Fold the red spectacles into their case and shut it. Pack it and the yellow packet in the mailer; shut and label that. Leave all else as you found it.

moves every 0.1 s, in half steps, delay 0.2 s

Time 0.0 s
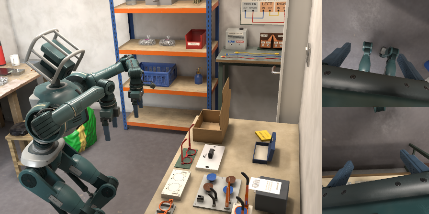C525 R432693598500600500515500599110e383650542 L457706681501600500484501401110e443662753

hold
R500494500 L500494500
R500482500e500482500 L500482500e500482500
R500466500e500464500 L500466500e500464500
R500454500e500456500 L500454500e500456500
R500448500e500456502 L500448500e500454500
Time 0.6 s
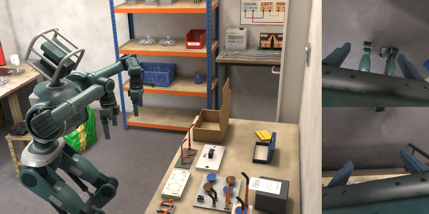C525 R432688598500600500515500599110e383646542 L457702681501600500485501401110e443658753

R500454500e500458502 L500454500e500456500
R500462500e500462500 L500462500e500462500
R500466500e500464500 L500466500e500464500
R500476500e500468498 L500476500e502470502
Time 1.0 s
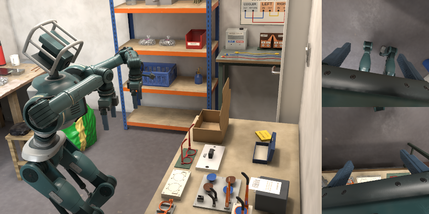C525 R432678598500600500515500599110e383636543 L457692681501600501484501401110e443648753

Re500482498 Le502484502
hold
hold
hold
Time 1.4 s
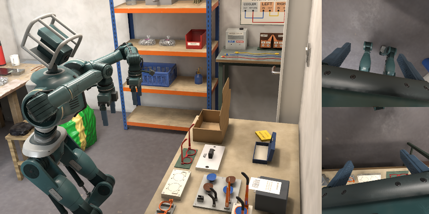C525 R432675598500600500515500599110e383632542 L457689681501600501484501401110e443644753

hold
R510520495500502500460
R523544489500506500460
R531562486500508500460
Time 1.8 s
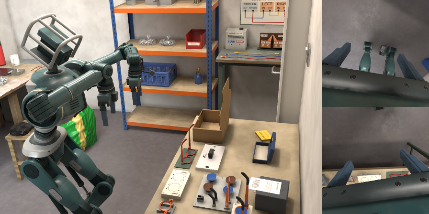C525 R433677598500600500516500599105e383633542 L457689681501600500484501401110e443644753

R535570484500510500460
R531564486500510498460
R525550490500508498460e508512499
R514528495500504500460
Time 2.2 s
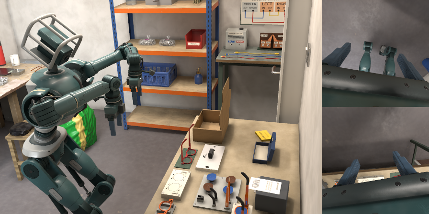C525 R440691595500600500523500597069e386638541 L458689681501600501485501401110e443644753

R504508498500500500460
R500500500500500500460
R498498500500500500460
R500498500500500500467
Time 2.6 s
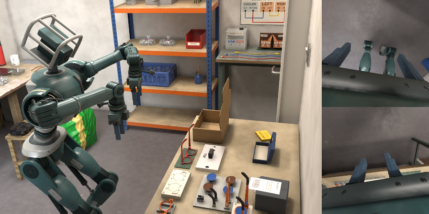C525 R442695594500600500524500597033e387639541 L457689681501600501484501401110e443644753

hold
R500500500 B502501499
B510504497
B522508495
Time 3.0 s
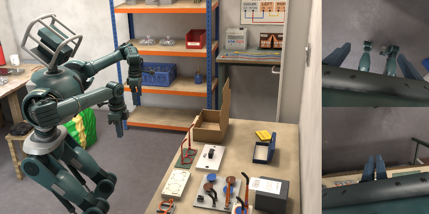C525 R442694594500600500525500597000e387639541 L458689681501600501484501401110e443644753

B534512492
B545516489
B552518486
B556519485
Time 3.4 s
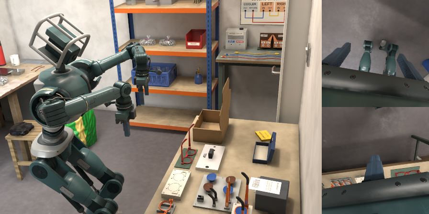C525 R454694595500600500527500596000e399639543 L472688681501600501482501402110e460644754

B557520485
B554519486
B549517487
B540514490
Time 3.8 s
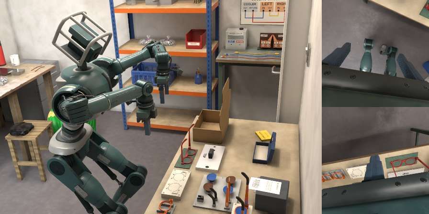C525 R477695595500600500531500595000e419639546 L499689680501600500478501403110e490644753

B530511492
B517506495
hold
hold
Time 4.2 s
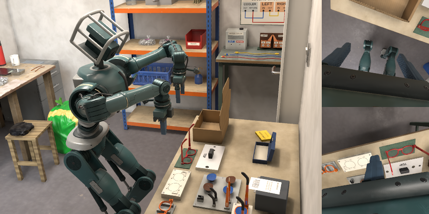C525 R491695594499600500534500594000e431639547 L515689679500600500475501403110e507644753

hold
hold
hold
hold
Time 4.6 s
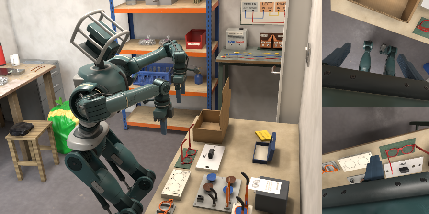C525 R490695594500600500534500594000e430639547 L514689679501600500475501403110e506644752

R516518495
R537540490
R553560485
R559570486500498500500
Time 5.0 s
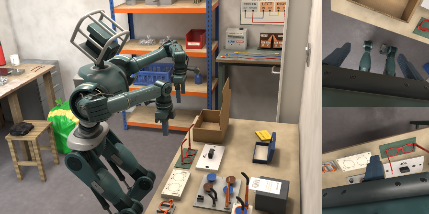C525 R494699593500600500534500594000e433640547 L514689679501600500475501403110e506644753

R554570496
R545566511e547516519
R534548530e545508523
R523528546e542506525
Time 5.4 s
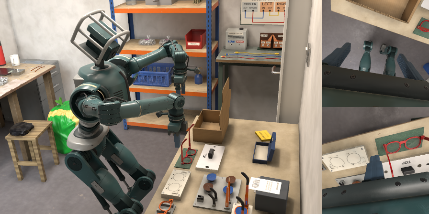C525 R505714593499600500533500595000e444645551 L514689679501600501475501403110e506644753

R519526551e538502525
R517532547
R513542539
R512548531
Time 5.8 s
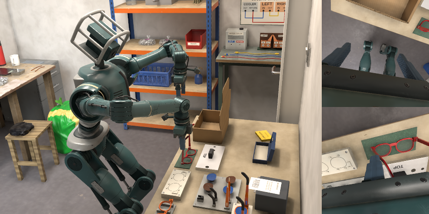C525 R510721603499600500533500595000e453646557 L514689679501600500475501403110e506644752

R507550520
R505546514
R504528506
R500510502
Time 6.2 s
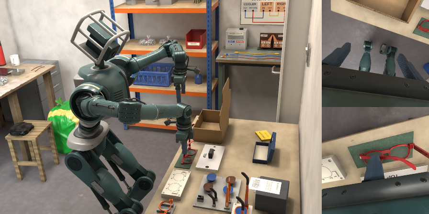C525 R512732608499600500533500595000e459651560 L514689679501600500475501403110e506644752

hold
hold
hold
R500504500
R500508500
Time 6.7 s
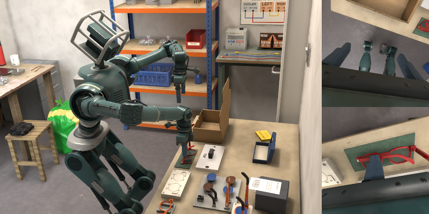C525 R511733608500600500533500595000e459652560 L514689679501600500475501403110e506644753

R500512500
R502512500
R500510498
R500500500
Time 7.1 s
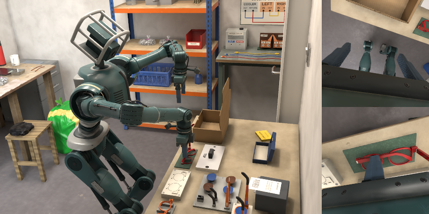C525 R512735609500600500533500595000e460653561 L514689679501600500475501403110e506644753

hold
hold
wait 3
R496480502500508500500
R491456507500516500500
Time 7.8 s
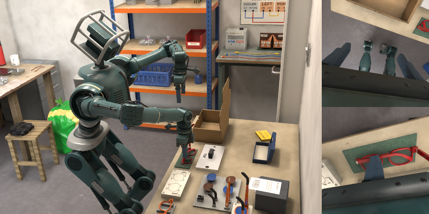C525 R512735609500600500533500595000e460653561 L514689679501600500475501403110e506644753

R491436515500522500500
R488430525500528500500
R491442550500530500500
R495460572500530500500
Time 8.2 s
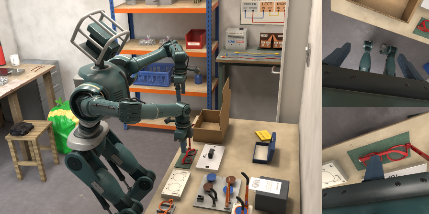C525 R510725611500600500545500589000e458647560 L514689679501600500475501403110e506644753

R505476582500528500500e539476551
R515484583500528500500e544480561
R529488572500528500500e544488563
R542490559502530500500
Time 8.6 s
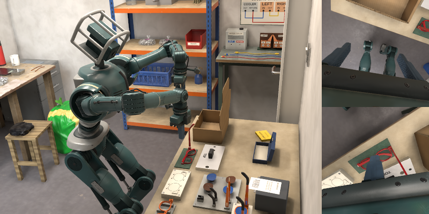C525 R510717627500600500564500577000e466641571 L514689679501600501475501403110e506644752

R548494529502526500500
R544498501500520500500
R527498492
hold
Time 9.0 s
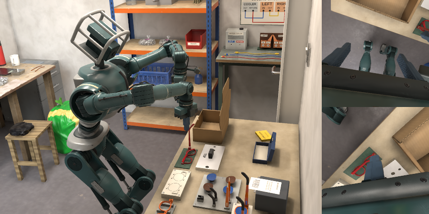C525 R519715637500600500579500562000e472642580 L514689679501600500475501403110e506644752

hold
hold
R500500500500516500500
R500500498500532500500
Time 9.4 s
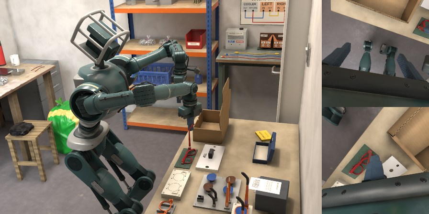C525 R521715636500600500580500560000e472642581 L514689679501600500475501403110e506644753

R500502498500536500500
R498502498500536500500
R498500498500536500500
R500500498500536500500
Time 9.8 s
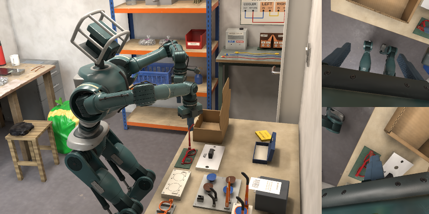C525 R521715636500600500593500537000e472641581 L514689679501600500475501403110e506644753

R500500498500536498500
R500500500502536498500e496488502
R498500500502536500500
R498502498500534502500
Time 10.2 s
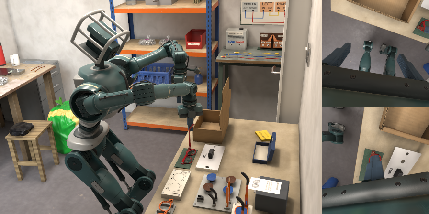C525 R521715635501600500600499510000e471639581 L514689679501600500475501403110e506644753

R500500498500534500500
R500500498500536500500
R498500498500536500500
R496502496500534500500
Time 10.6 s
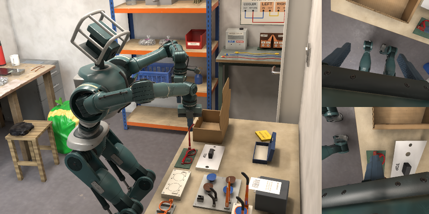C525 R521715635500600500598500482000e471638581 L514689679501600500475501403110e506644752

R491506479500520500500
R487512459
R483520451
R483530453500500500500
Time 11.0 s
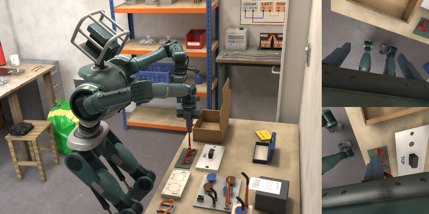C525 R519716630501600500594499467000e469638577 L514689679501600500475501403110e506644752

R485542459
R488548467e493516482
R492552475e499516490
R495552484
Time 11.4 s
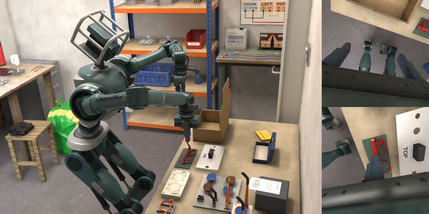C525 R516725621500600500594500467000e466641571 L514689679501600500475501403110e506644753

R497544492
R498530496
R500514498
R500502498500500500524
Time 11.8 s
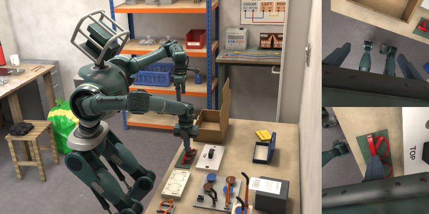C525 R515734618500600500594500467000e466645570 L514689679501600500475501403110e506644753

R500488496
R499472492
R493464482
R488470471
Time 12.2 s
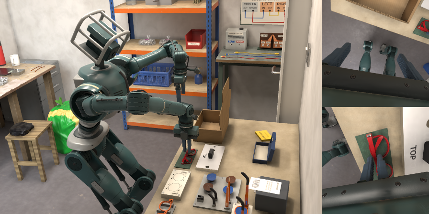C525 R515732617500600500594500467019e465644569 L514689679501600500475501403110e506644753

R493482480
R496494494
R500500500
hold
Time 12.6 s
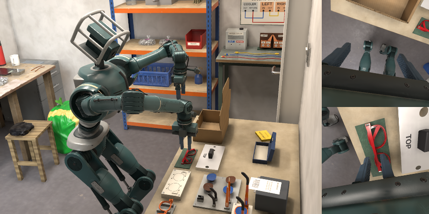C525 R513727613500600500594500467024e462642566 L514689679501600500475501403110e506644752

hold
hold
R500522504
R500542506500502500500
R500544504
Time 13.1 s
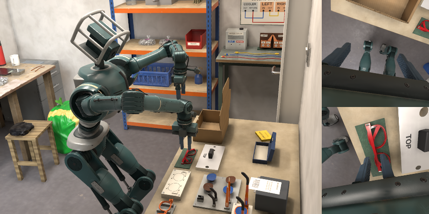C525 R513728613501600500594500467024e462643566 L514689679501600500475501403110e506644752

R502532500
R500518500
hold
hold
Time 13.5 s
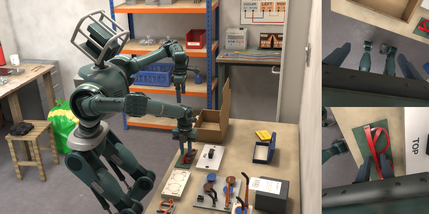C525 R513736614500600500594500466024e464647567 L514689679501600500475501403110e506644752

R500500500500500500497
R500500500500500500497
R500500500500500500497
hold
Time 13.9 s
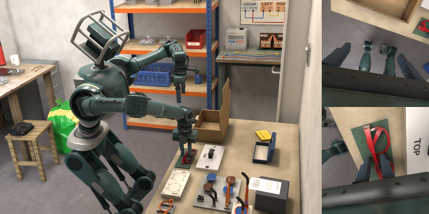C525 R513736614500600500594500466021e464647567 L514689679501600500475501403110e506644752

R500500500500500500497
hold
R500500500500500500497
hold
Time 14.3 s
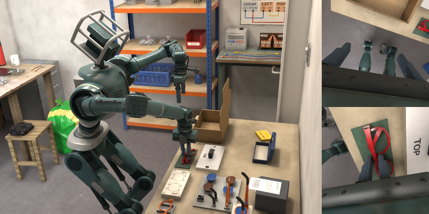C525 R513737614500600500594500466015e464647567 L514689679501600500475501403110e506644752

R500500500500500500497
hold
R500500500500500500497
hold
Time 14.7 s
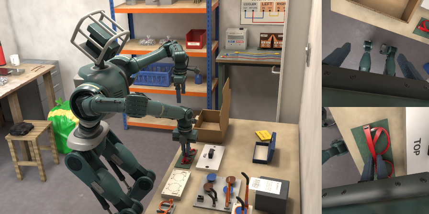C525 R513737614500600500594500466008e464647567 L514689679501600500475501403110e506644752

hold
hold
Le496488502
R500500500500500500506 Le490468501
Le484454501
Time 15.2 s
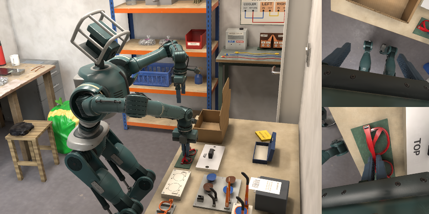C525 R513736614500600500594500466006e464647567 L514689679501600500475501403110e506643753

Le482452501
Le480450499
Le478450495
Le482464495
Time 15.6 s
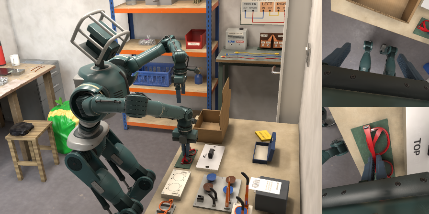C525 R513736614500600500594500466006e464647567 L514689679501600500475501403110e502633753

hold
hold
R500496500 L500496502500500500474
R500474500e496480502 L499478512
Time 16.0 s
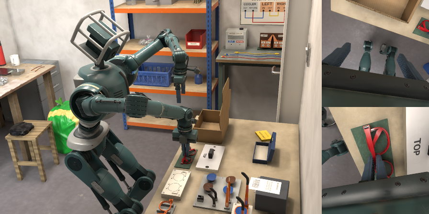C525 R513737614500600500594500466006e464647567 L514689679501600500475501403110e500628752

R500448498 L500454524
R497426490 L500430528
R492418475 L500416524
R487426451 L500410502e480466493
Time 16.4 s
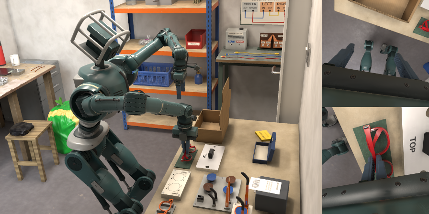C525 R513729614500600500594500466006e461641566 L514681682501600500475500403085e497626756

R482440433 L501412482e486460469
R479452422 L502424472e491466461
R479460420 L502444474
R483466429 L501470484
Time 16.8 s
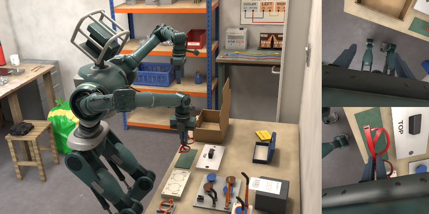C525 R510713602501600500594499466006e449637557 L514662681501600500475500403084e494619752

R485476447
R492486471e481494491 L500500500
R499496490
hold
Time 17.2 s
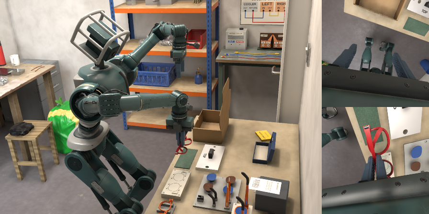C525 R506707588500600500594500466006e441637552 L514656679501600500475501403084e493617749

hold
hold
B507503498
B518508496
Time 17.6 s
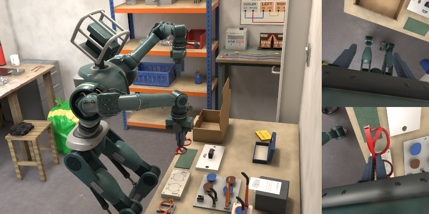C525 R506706587500600500594500466006e441637552 L514656679501600500475500403084e493617749

B530514493
B540519491
B549523489
B553525487
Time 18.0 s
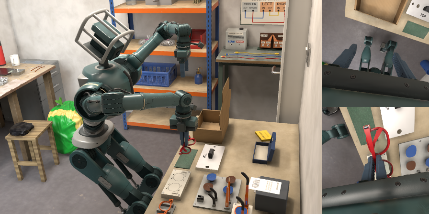C525 R515706588500600500593500464006e451637554 L524656679501600500473501404084e508617750

B554525487
L500500500 B553524487
B549522488
B541519490
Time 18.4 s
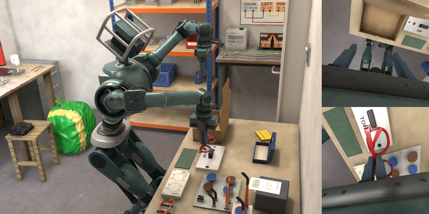C525 R537706588500600500592500461006e472637557 L550656679501600500470500405084e537617751

B531515493
B519510496
B507504498
hold
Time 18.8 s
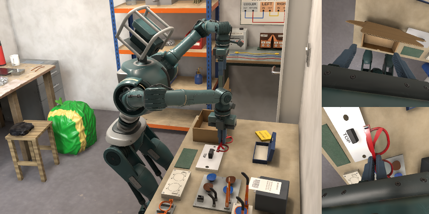C525 R554707588500600500591500458006e486637558 L569656679500600500467500406084e555617750

R496498500
hold
hold
hold
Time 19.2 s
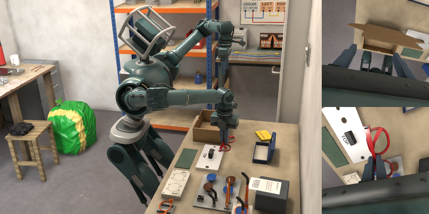C525 R553706588500600500591500458006e485637558 L569656678501600500467500406084e554617750

hold
R517502517500498500500
R538506537
R553510552500496500500
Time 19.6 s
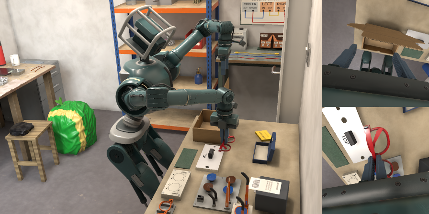C525 R555707590500600500591500459006e487636559 L569656678501600500467501406084e555617750

R560510560500496500500
R564510562500496500500
R564510562500494498500
R564510562500494498500e564506556
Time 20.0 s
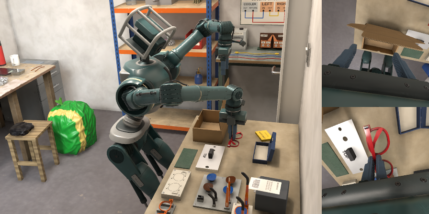C525 R568709602499600500592500461006e503637568 L569656678501600500467501406084e555617750

R564510562500496500500e564510562
R564510562500496500500e560516564
R562510560500496498500e556518566
R553510554500496498500
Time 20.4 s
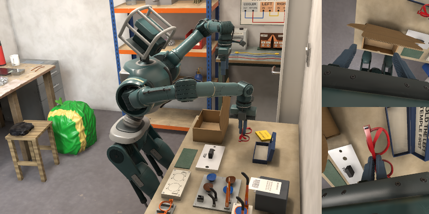C525 R582711617499600500594501465006e517640582 L569656679501600500467501406084e555617750

R541508543
R523504522500498500500
R508500507
hold
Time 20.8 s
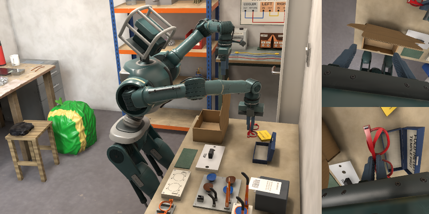C525 R591713626500600500594500467006e525643593 L569656679501600500467500406084e555617750

hold
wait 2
R498500498
hold
hold
